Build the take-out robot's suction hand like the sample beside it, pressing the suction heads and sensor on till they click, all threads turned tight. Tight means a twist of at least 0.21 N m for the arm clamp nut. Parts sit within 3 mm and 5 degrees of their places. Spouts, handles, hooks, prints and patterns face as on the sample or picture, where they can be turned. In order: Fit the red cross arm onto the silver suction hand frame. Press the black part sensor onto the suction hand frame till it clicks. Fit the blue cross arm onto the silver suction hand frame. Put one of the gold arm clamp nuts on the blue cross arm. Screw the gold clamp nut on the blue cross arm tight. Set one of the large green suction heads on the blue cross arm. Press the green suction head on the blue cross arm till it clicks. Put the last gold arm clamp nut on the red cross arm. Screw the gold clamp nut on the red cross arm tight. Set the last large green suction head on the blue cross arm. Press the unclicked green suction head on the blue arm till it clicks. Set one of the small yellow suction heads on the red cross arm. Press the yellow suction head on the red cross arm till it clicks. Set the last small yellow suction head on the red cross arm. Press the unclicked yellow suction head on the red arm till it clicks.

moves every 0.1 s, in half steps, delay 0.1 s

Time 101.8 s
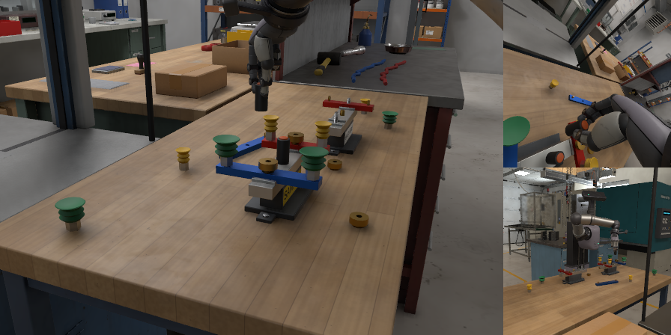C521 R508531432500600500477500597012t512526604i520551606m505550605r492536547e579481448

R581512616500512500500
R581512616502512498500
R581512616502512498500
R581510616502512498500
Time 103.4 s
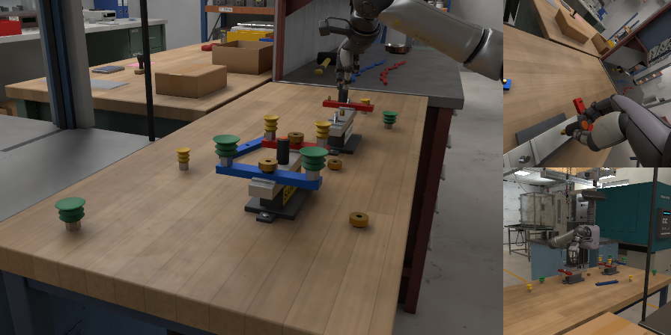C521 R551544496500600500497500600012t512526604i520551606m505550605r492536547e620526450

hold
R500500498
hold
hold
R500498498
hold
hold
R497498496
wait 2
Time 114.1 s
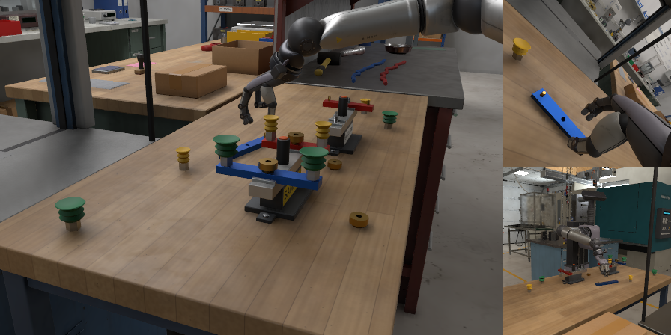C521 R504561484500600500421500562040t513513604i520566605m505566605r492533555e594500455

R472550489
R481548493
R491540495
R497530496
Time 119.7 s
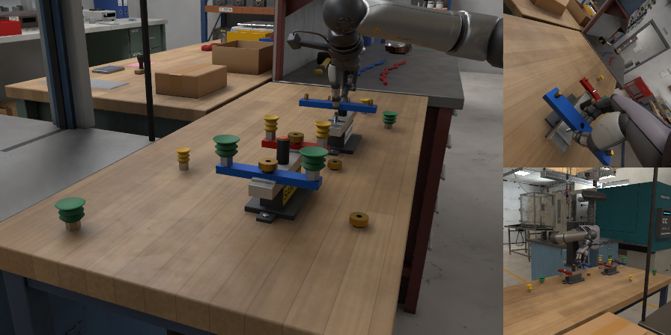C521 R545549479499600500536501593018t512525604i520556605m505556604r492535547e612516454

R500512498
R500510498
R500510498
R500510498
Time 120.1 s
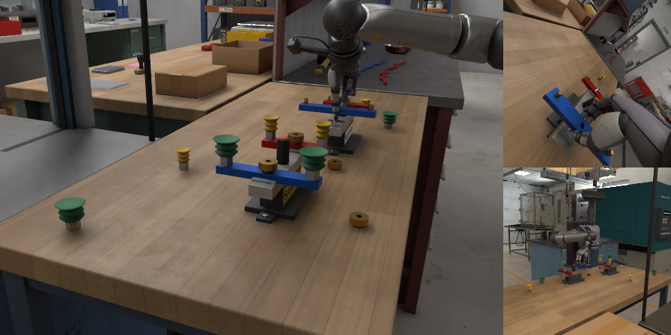C521 R545551479499600500536501593018t512525604i520556605m505556604r492535547e612516454

R500510498
R500510498
R500510498
R500510498
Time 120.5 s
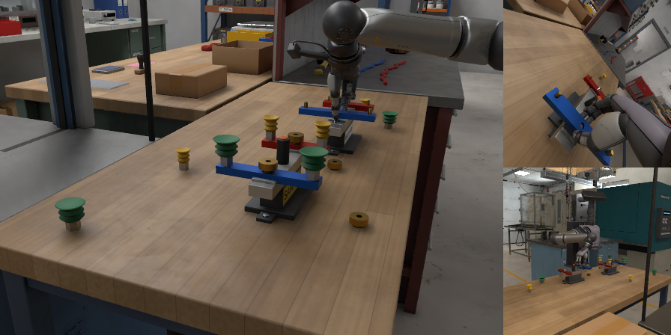C521 R545553479499600500536501593018t512525604i520556605m505556604r492535547e612516454

R500512498
R500510498
hold
hold
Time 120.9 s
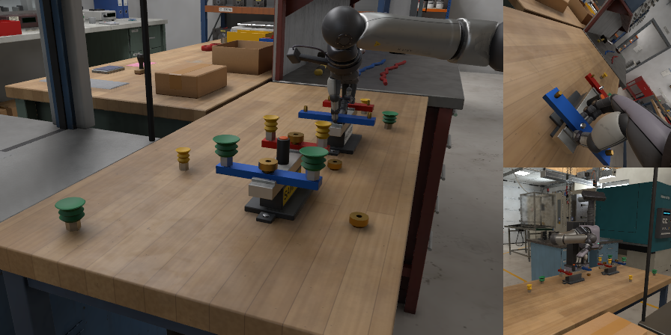C521 R545555480499600500536501593018t512525604i520556605m505556604r492535547e612517454

hold
Rt500510498i500495499m500495499
R500498498t500501500i500500501m500500501
Rt500499500i500502500m500502500
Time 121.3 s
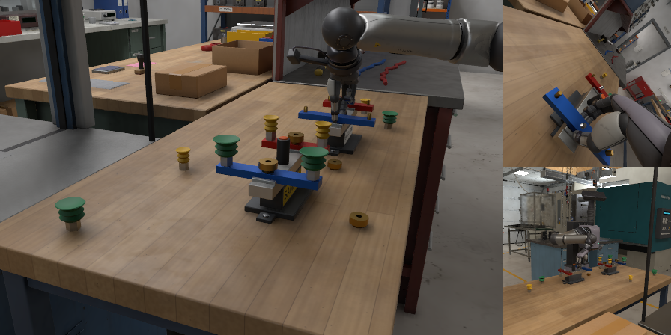C521 R545555479499600500536501593019t512524604i520556605m505556605r492535547e612517454

Rt500498500i500503500m500503500
Rt500497499i500504499m500504499
Rt500497500i500504500
Rt500497500i500502500
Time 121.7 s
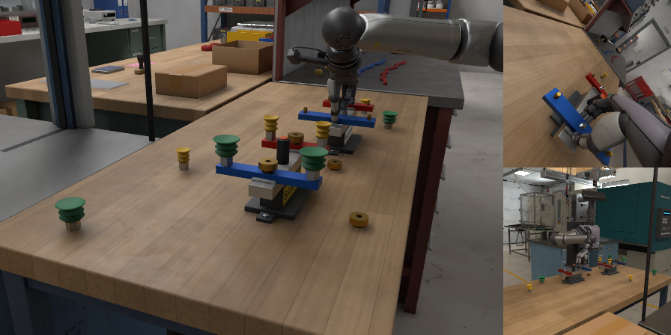C521 R545555479499600500536501593026t512521604i520559605m505560604r492535547e612517454

Rt500497500m500501500r500499504
Rt501497500i500501500m500501501r500498505
Rr500499506
R497496496t501495501i500505501m500505501r500500505
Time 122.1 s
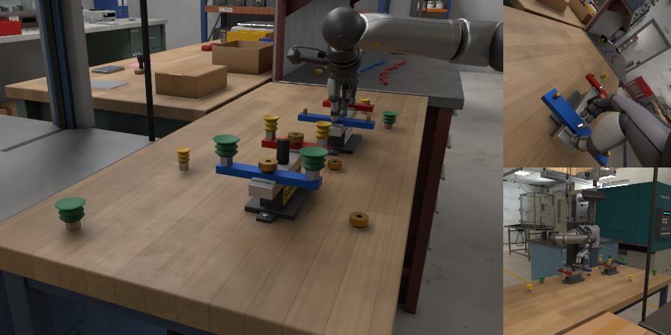C521 R545555479499600500536501593031t512517604i520561605m505561605r492534551e612517454

R490480491t500487500i500513500m501513500r500500503
R477464484t500480500i500520500m501520500r500500502
R452452468t500476499i500523499m500524500
R426450448500502500500m500517500
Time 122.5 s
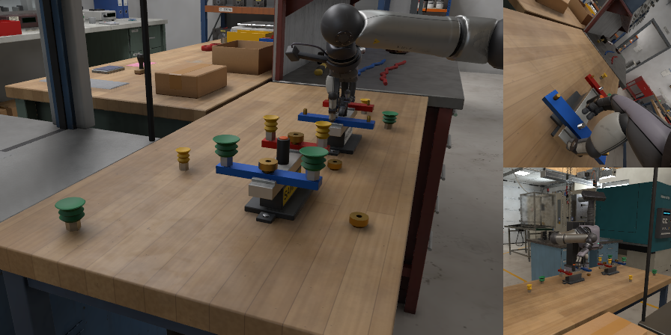C521 R543552478499600500536501593061t512503605i520577606m506576606r492534555e609512455

R410450424500504500500
R408454404500506500500
R431460380
R458466363500504500500e424404472
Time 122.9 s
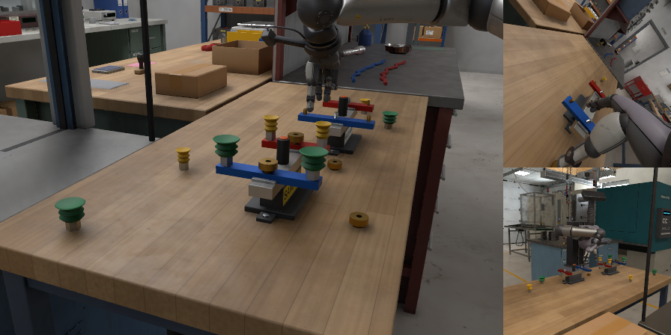C521 R528544464499600500538500592080t513489603i520589605m505589605r492534555e594493454

R491470353500504500500e445404465
R515474351500504500500e459408460
R533476352500506500500e469426463
R544480354
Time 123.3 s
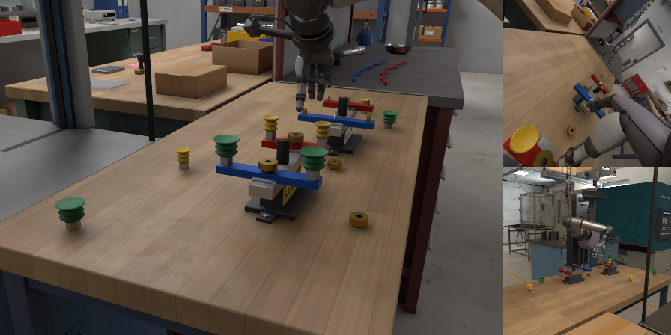C521 R527540444499600501540500592080t513489603i520589605m505589605r492534555e586479448

R550484355500504498500
R552488355498504498500
R554498355498504498500
R553514359498504498500
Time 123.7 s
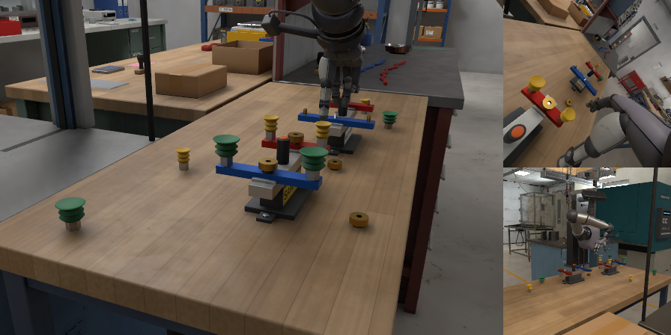C521 R536538418499600501542500591080t513489603i520589605m505589605r492534555e580470442

R549544370500504498500
R542570387500504498500
R531588418498504498500
R519592446
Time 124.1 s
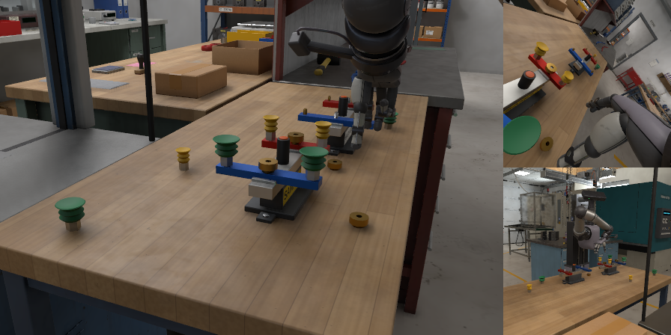C521 R543546400500600501544499590080t513489603i520589605m505589605r492534555e565465431

R511582472
R506566487
R503542493
hold
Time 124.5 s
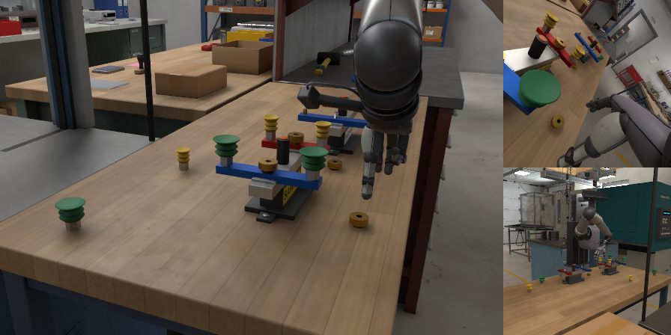C521 R544558397500600500545500589080t513489603i520589605m505589605r492534555e556469428

hold
hold
hold
hold
Ri499501500m500495500
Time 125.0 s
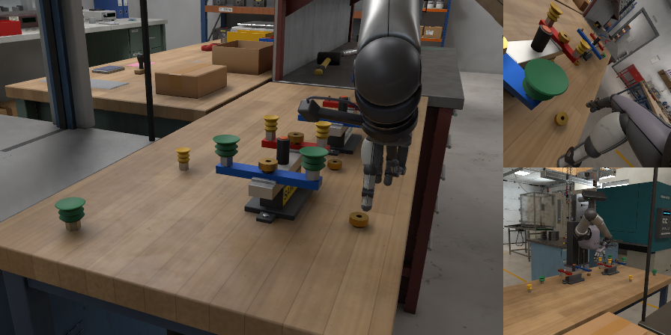C521 R544559396500600500545500589080t513489603i520589605m505589605r492534555e555469427

Ri497501500m499475496
Ri494500499m499454479
Ri494500499m500455465
Rm500472462
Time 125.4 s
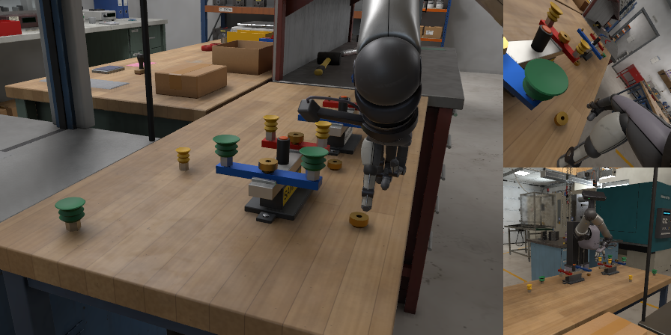C521 R544559396500600500545500589064t513489603i515586605m504547588r492534555e555469427

hold
hold
Rm500499496
hold
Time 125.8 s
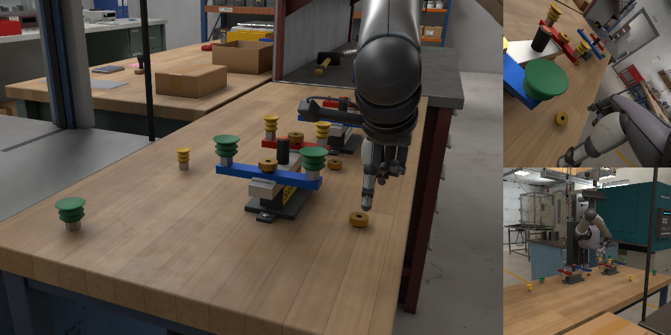C521 R544559396500600500545500589059t513489603i513586605m505536562r492534555e555469428

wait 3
R497506505t500511501i500493500
R494512511t500517501i500488500
R491518516
R491520518t500512500i500489500
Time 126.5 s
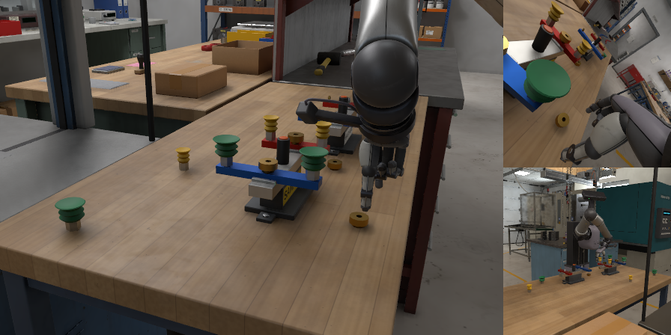C521 R543561398500600500545500589039t513503604i513575605m505536562r492534555e555470428

R491522518t500504500i500496500
R493522515t500512500i500488500m500500499r500500499
R494524513t500501500i500499500m501500500r500500501
R494526511t500510499i500491499m500500499r500500499
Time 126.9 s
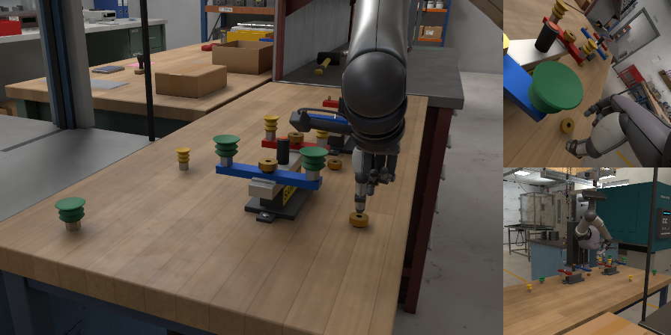C521 R542564401500600500545500589026t513513604i513566605m505536562r492534555e554472429

R495528507t500499500i500501500m500500501r500500501
R497528505
R498530502
R500528500
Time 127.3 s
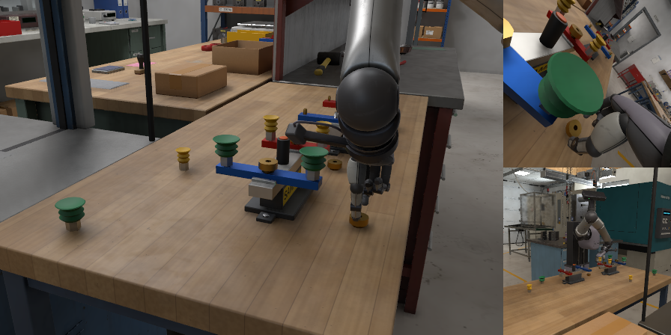C521 R541570402500600500545500589026t513512604i513566605m505536563r492534556e552475429

R500520498
hold
R500504498
hold
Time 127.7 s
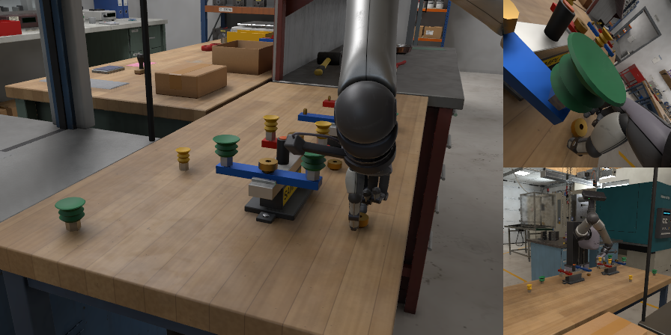C521 R541572402500600500545500589027t513512604i513566605m505536563r492534556e550476429

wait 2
Rt500509500i500492500
R502498498502502500500t500512500i500488500
Rt500512500i500488500
Rt500504499i500496499m500500499r500500499
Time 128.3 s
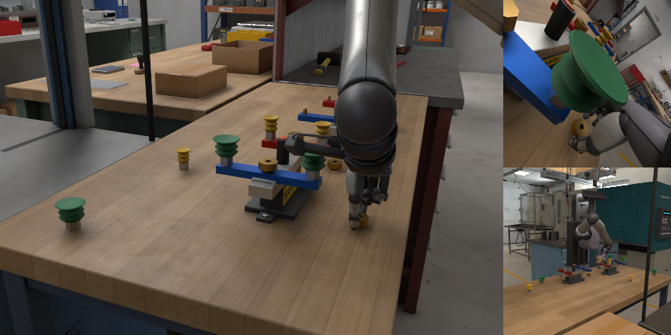C521 R541572402500600500545500589015t513520605i513558606m505536563r492534556e550477429

R500500498t501509497i501491497m500500498r500500498
Rt501515495i502485495m500500497
Rt501516495i502485495r500500497
Rt501515496i502485495m500500497
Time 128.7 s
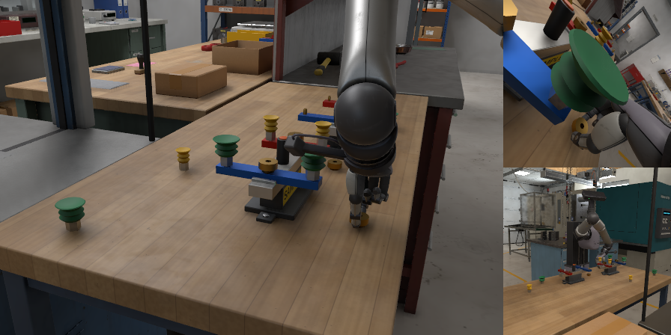C521 R541572402500600501546499589011t513522604i513556605m505537560r492534554e550477428

Rr500500498
Rm500500497r500500498
Rt501515496r500500498
hold
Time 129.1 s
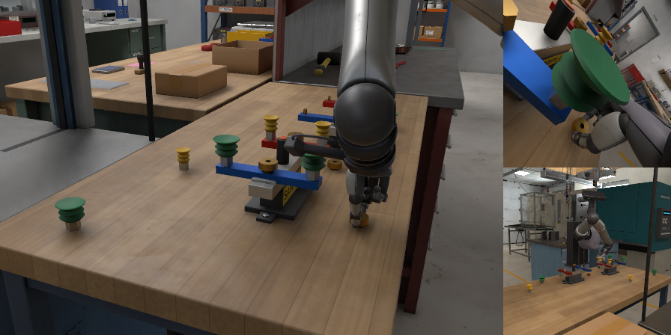C521 R541572402500600501546499589011t513522604i513556605m505537557r492534550e550477428

R500494498m500500497r500500498
R500478502
R502458512
R503440540m500501498r500501498
R504428572e608472561
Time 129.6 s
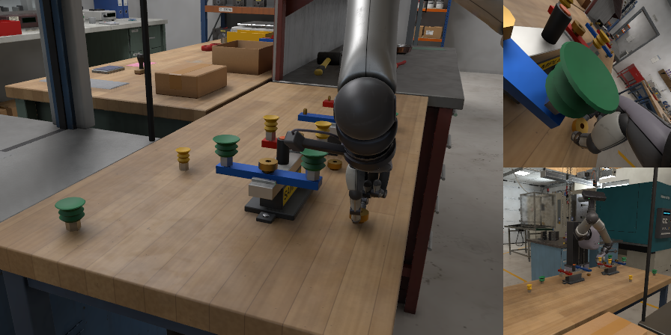C521 R541568403500600501545499589011t513522604i513556605m505537554r492534549e555474431

R507428602
R508434620500498500500
R509446622500492500500r499501499
R509456614500484500500
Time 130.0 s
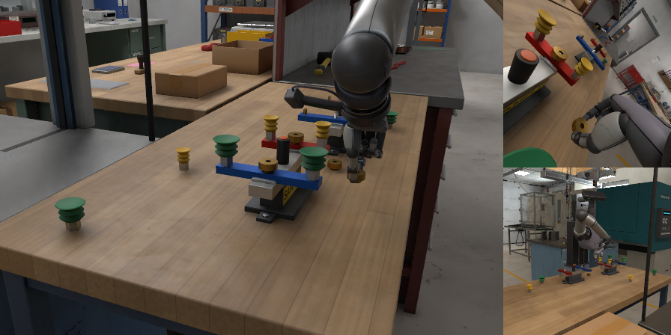C521 R542557420500600500545500589011t513522604i513556605m505538553r492535547e577472443

R506466594502472500500
R505474576502462500500
R504482558502460500500e590546525
R502486544502462500500e581580533
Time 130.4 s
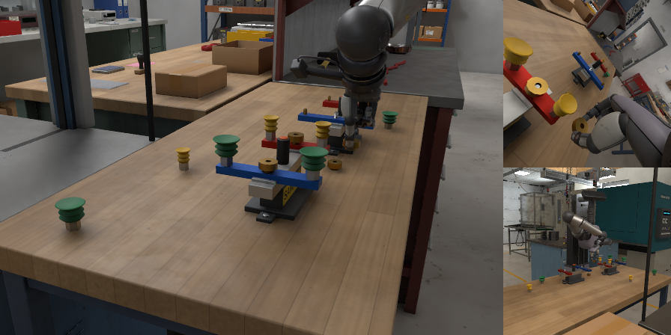C521 R543552436500600500529501596011t513522604i513556605m505538553r491536547e595478449

R500488535502464500500e576642544
R499490529502470500500e564672540
R500492524502478500500e543658523
R499494518502484500500e524620510
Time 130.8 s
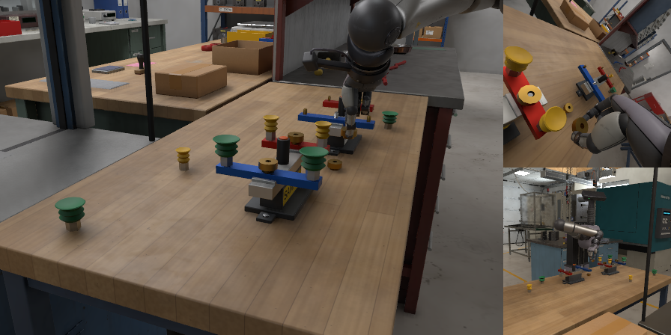C521 R543550442500600500511500599011t513522604i513556605m505538553r491536547e606500455

R498496511502486500500e517582503
R497496509500486500500e516558499
R502496514500488500500e522540496
R507494517502490500500e523526494
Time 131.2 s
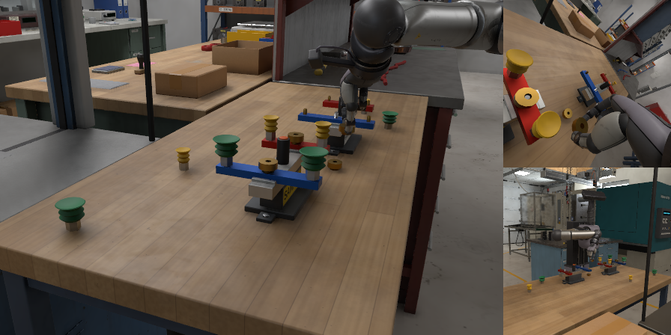C521 R543550443500600500504500600011t513522604i513556605m505538553r491536547e609512455

R507494517502490500500
R503490520502484500500
R501488530500472500500
R502484544500460500500
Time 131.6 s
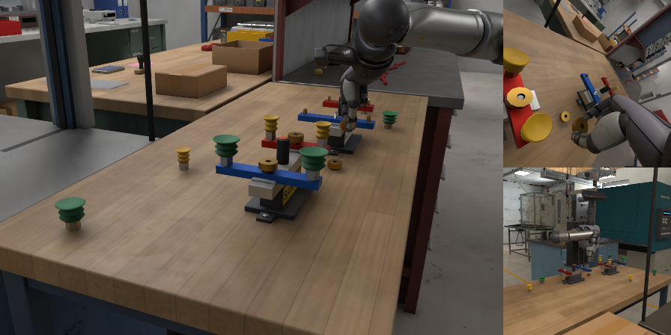C521 R543549447500600500497500600011t513522604i513556605m505538553r491536547e613516453

R503482554500452500500
R504482558502450500500
R504482560502448500500t500515496
R502484560502448500500
